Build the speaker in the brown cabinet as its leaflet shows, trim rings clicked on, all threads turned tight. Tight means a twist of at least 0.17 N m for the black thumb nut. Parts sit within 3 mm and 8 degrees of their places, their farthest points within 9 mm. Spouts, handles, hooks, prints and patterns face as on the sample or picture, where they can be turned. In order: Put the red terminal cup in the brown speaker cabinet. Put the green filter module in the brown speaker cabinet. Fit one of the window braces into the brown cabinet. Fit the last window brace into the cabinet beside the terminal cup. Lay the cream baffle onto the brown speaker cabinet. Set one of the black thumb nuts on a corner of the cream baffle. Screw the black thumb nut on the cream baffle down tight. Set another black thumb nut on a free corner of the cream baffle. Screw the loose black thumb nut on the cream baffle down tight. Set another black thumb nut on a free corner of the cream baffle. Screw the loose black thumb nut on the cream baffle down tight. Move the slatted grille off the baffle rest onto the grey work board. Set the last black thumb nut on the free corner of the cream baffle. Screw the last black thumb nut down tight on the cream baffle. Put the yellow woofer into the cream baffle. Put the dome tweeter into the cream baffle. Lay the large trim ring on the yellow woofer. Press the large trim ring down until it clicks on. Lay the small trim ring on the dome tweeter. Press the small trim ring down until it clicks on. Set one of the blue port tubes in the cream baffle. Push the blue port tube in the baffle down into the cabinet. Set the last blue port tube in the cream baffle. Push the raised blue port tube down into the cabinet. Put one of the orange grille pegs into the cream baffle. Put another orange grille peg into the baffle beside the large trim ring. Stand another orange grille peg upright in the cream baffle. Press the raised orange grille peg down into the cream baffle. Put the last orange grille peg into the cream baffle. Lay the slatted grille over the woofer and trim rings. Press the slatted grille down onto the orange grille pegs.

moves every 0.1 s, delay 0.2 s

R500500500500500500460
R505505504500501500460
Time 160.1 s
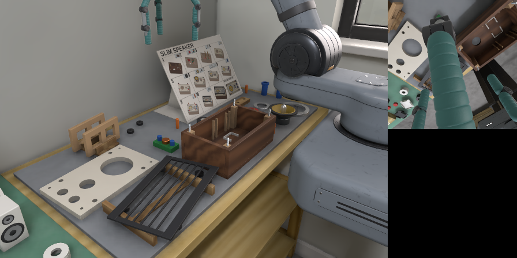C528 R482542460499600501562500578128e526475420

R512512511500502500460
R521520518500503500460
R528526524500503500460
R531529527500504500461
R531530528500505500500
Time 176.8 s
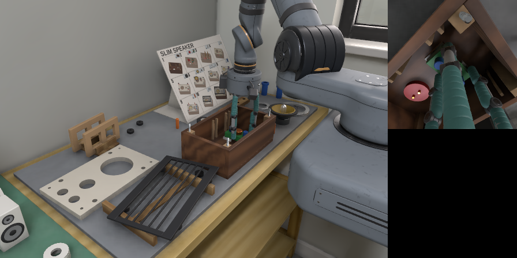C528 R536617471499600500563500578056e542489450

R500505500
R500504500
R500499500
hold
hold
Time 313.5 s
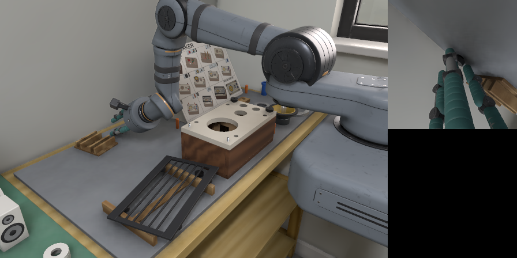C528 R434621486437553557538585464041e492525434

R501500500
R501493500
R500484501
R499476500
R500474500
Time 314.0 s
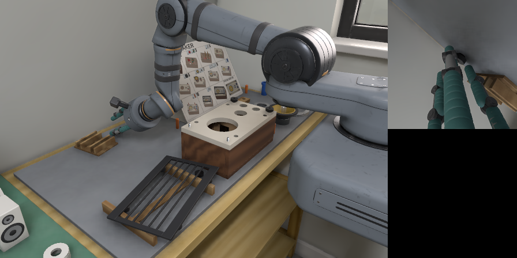C528 R434619486437553557538585463044e492524434

R500478500
R499483501
R499490500
hold
hold
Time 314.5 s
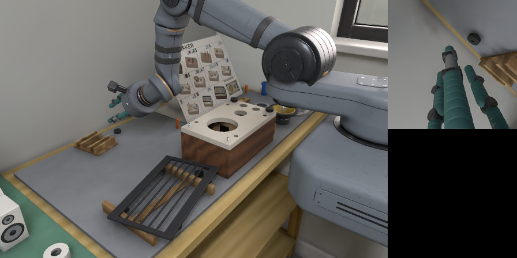C528 R434607486437553557538585463044e494513432

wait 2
R500501501
R499503502499500499500
R497505503498500498500
R495507503496500497500
R495508503495500496500
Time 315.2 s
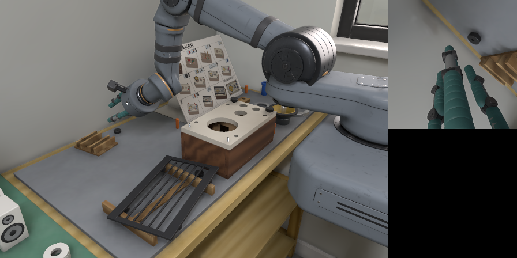C528 R434608486438553557539585463044e494513432

R494509504494499494500
R494510504493499493500
R494510503492499492500
R495509501492498492500
R496507500492497491500
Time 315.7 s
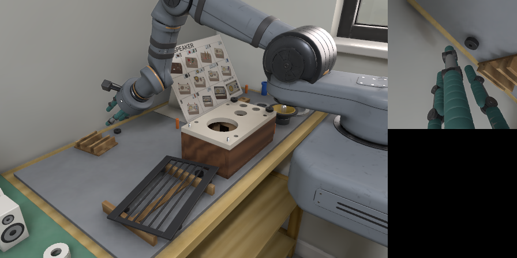C528 R431612488442564551546577456044e495513433

R499505500492498490500
R501503499492498490500
R503500497492497490500
R505498497492497490500
R506496497493498490500
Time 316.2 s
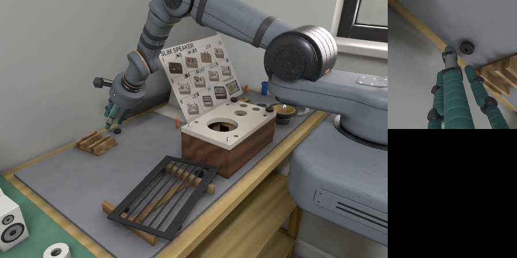C528 R429616489453580538560560448044e495514435

R507495497494499491500
R507493496494499492500
R507493496495499494500
R507494497496500495500
R505496497497500496500
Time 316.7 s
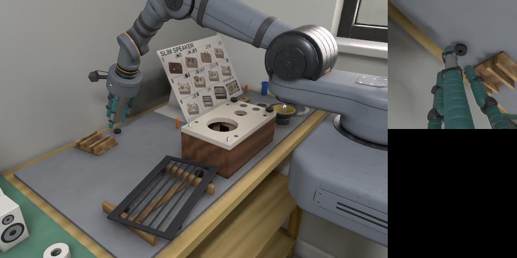C528 R432613487467591526571542444044e496515436

R503497498
R501499499499500499500
hold
hold
hold
